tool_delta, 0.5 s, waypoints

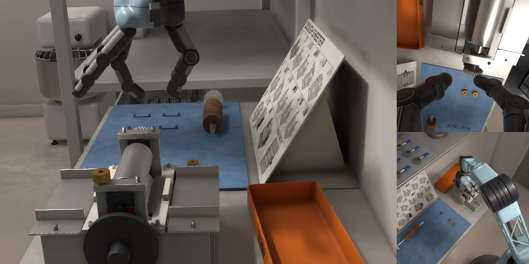R -83 261 934, 1 100 0, -99 1 -13, 35, tips 0 -30 176, 30 124 157, 0 28 178, -30 124 157. Camera 503, -1 35 94, 100 4 0

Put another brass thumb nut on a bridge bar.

R374446516500499428501t500500500i500500500m500500500r500499500
